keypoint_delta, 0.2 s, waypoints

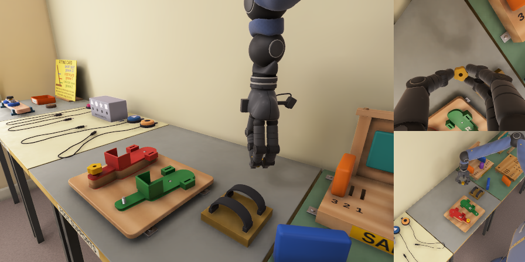R 156 255 516, 1 100 0, 7 0 -100, 23, tips 0 -23 176, 15 23 178, -15 21 178. Camera 1112, 0 34 94, 100 0 0

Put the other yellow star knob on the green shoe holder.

R469462488497499485504499516t500511496i500491497m500490497
